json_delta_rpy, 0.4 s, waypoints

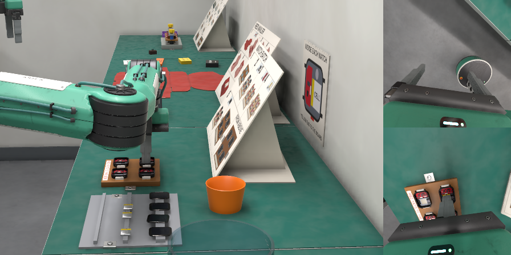R 571 -183 33, 0 0 -100, 91 -42 0, 0. L 429 545 242, 0 0 -100, 0 -100 0, 110. Base. Camera 20 -1449 537, 45 84 -30, 88 -47 0

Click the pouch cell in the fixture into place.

{"right": {"position": {"x": -0.3, "y": 0.1, "z": -9.7}, "rotation": {"roll": 0.0, "pitch": 0.2, "yaw": 0.0}}, "left": {"position": {"x": 0.0, "y": -0.1, "z": -0.1}, "rotation": {"roll": 0.1, "pitch": 0.0, "yaw": 0.0}}}
